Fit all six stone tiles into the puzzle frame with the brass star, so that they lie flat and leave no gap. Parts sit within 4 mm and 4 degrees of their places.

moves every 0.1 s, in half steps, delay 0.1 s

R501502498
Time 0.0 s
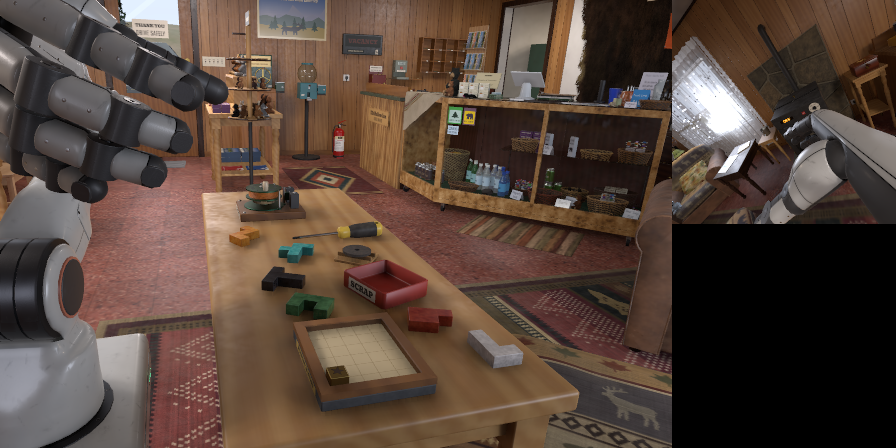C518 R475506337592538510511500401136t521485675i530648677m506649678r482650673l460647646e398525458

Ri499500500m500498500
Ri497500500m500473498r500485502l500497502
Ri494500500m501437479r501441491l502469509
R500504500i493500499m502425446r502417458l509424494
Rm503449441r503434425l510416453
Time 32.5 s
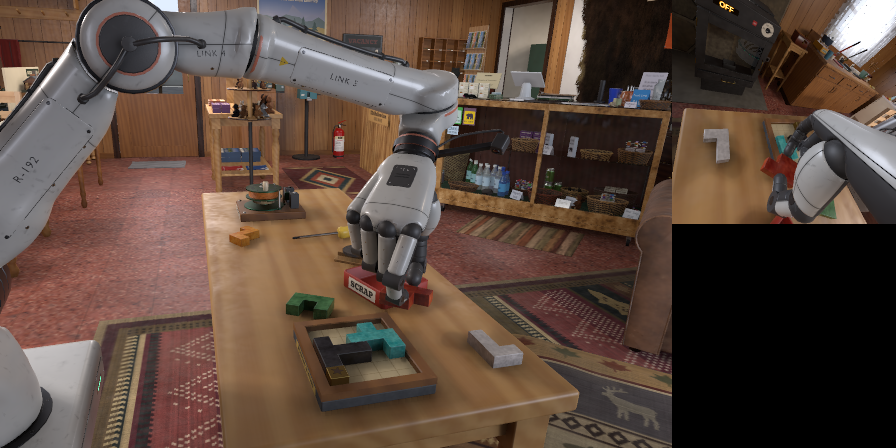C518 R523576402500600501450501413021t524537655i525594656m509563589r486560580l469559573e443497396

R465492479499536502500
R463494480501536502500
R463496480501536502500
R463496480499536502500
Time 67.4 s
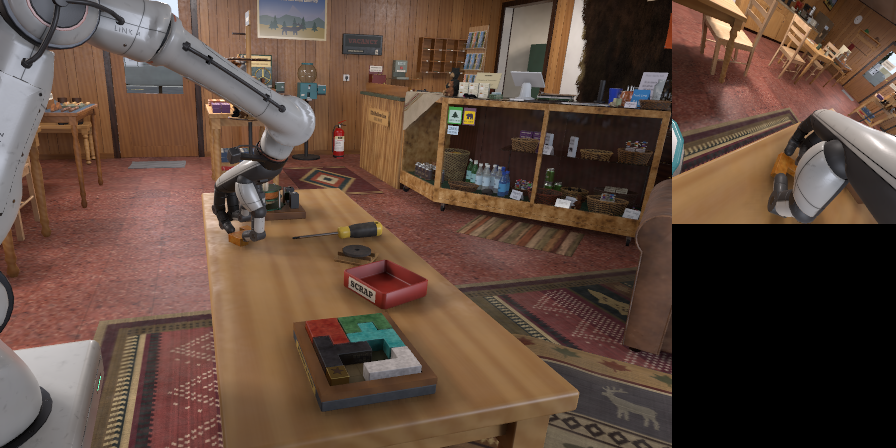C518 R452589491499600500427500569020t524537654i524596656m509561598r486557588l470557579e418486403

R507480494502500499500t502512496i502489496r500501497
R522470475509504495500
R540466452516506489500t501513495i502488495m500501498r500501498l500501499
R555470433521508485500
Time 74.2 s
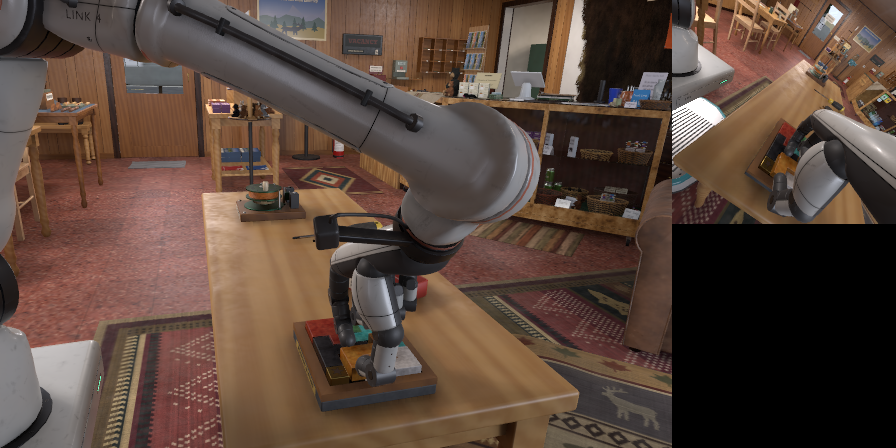C518 R508582372496600500467498594020t524538655i524595657m509564589r485561580l468560572e434489365

Rt501499500i500501500
Rt500498500i500502500
R503504497t500497500i500503500
Rt499497500m500499506r500497504l501498504
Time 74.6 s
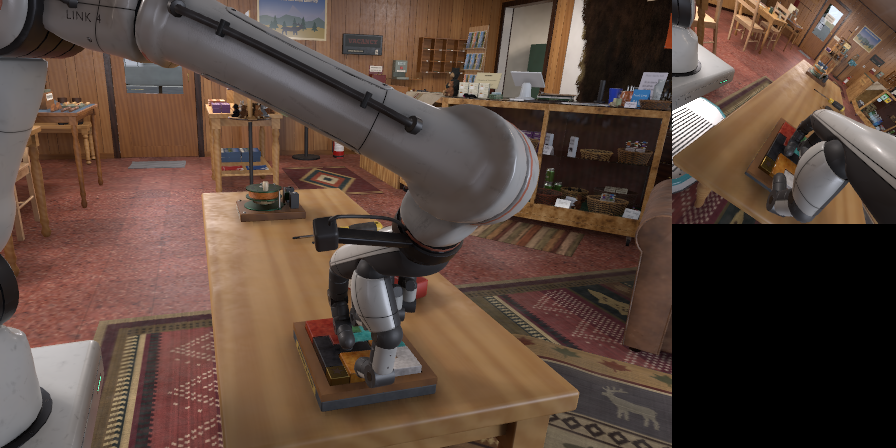C518 R508582372496600501467498594022t525536655i524597657m509564589r485561580l468560572e434489365

Rm500499508r501496505
Rm500499508r500498509l501497508
R502500499t499500500m500500509r500499507l501499505
R502492499m500500508r500500506l500500504
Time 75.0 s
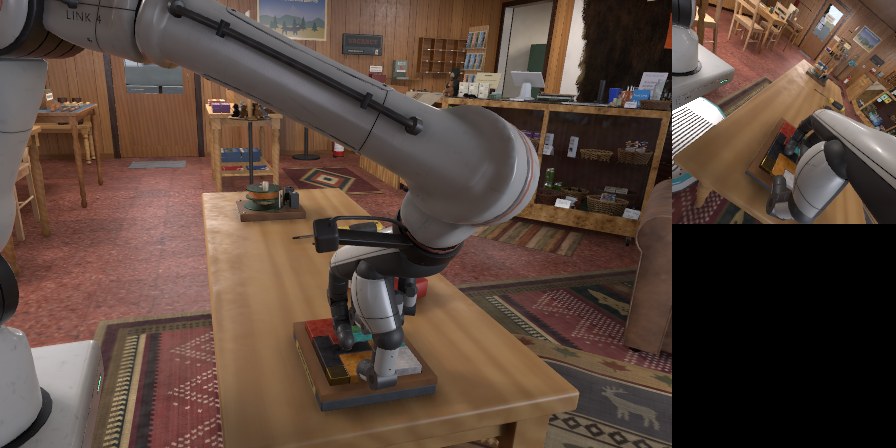C518 R508583372496600501467498594025t524534655i524598657m509562598r486558588l469556579e434489365

R504480499m499500506l501500502
R504458499r500500503l501500502
R502436499499500498500t499498499i499502499l501500502
R500418500501500489500t496493508i498507508l500500502
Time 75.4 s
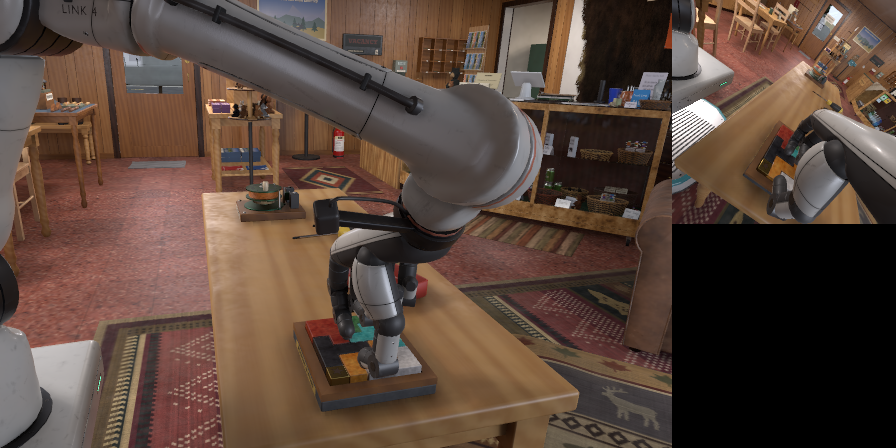C518 R508575372497600501467498594025t524534655i524599657m508562605r486557593l470556582e431487366

R498412501501500481500t496490516i497512519r500500501l500499502
R496420499501500475500t499488519i499510518
R496436499501500475500t503491512
R498454499500500479500t502496504i501505503
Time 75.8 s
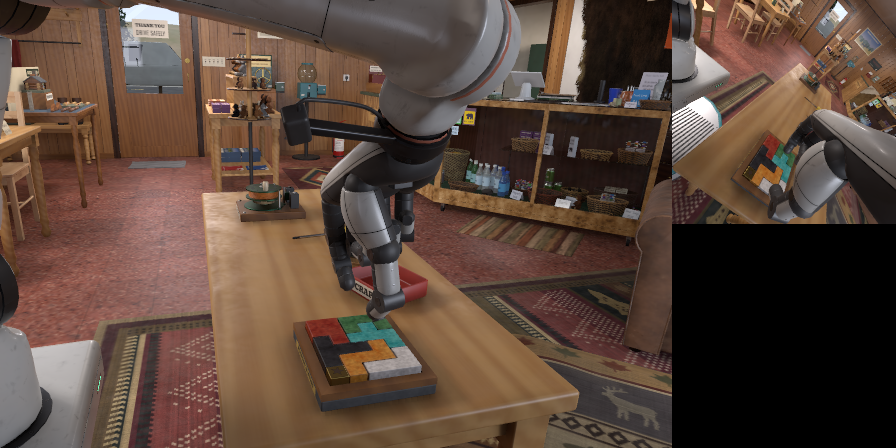C518 R508557372513599501467503594045t521521674i521612676m508562605r486557594l469555585e418482368

R499468498500500485500t501497501i500504501
R501482498500500492500t499499500
R504492499t500498500
Rt499499500
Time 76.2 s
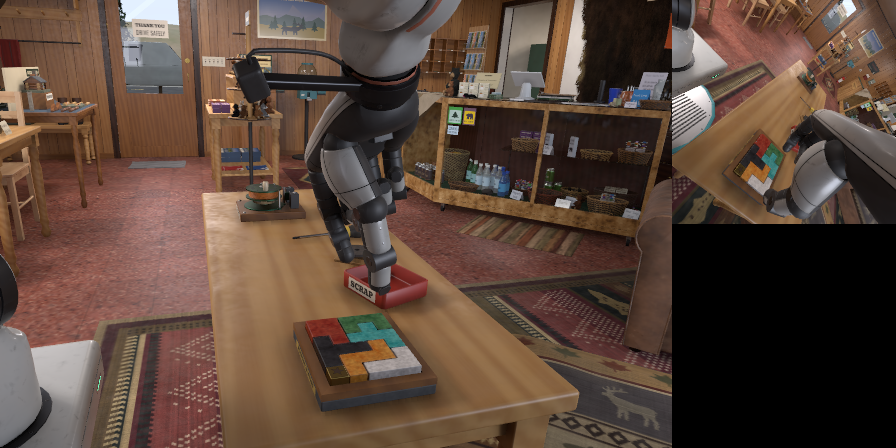C518 R508550372523597501468507594050t522518676i522616678m508562605r486557594l469555585e413480369

hold
hold
hold
hold
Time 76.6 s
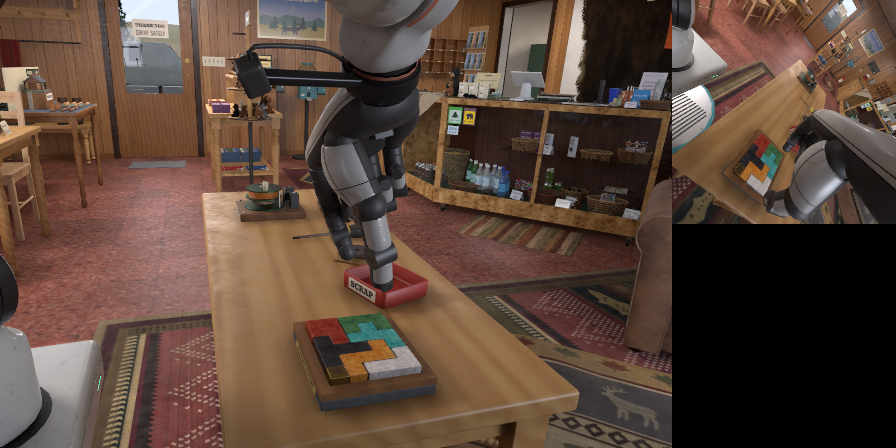C518 R508550372522597501468507594051t521516676i522616678m508562605r486557594l469555585e413480369

hold
hold
hold
hold
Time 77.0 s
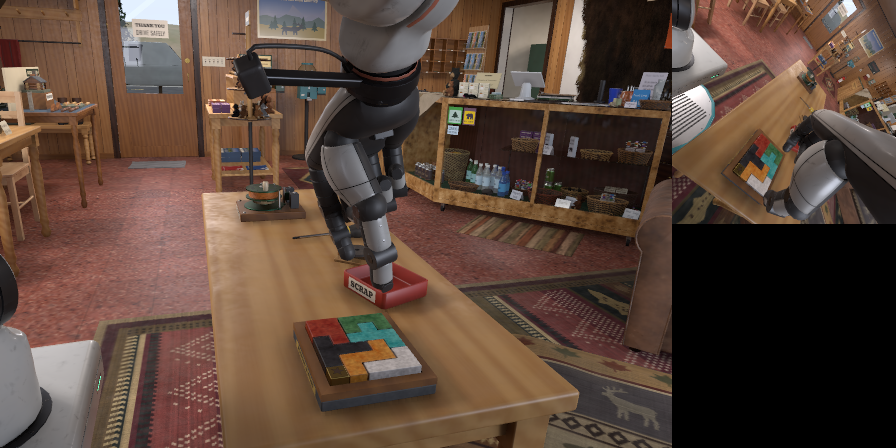C518 R508550372522597501468507594051t521516676i522616678m508562605r486557594l469555585e413480369

hold
hold
hold
hold
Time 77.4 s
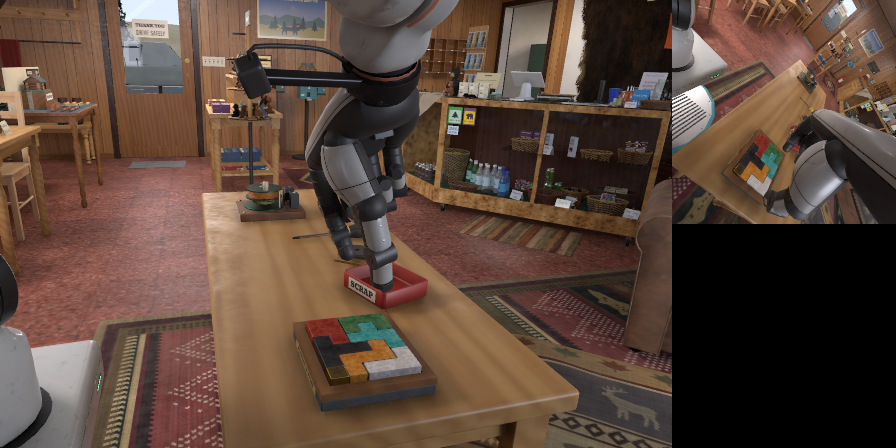C518 R508550372522597501468507594051t521516676i522616678m508562605r486557594l469555585e413480369

done
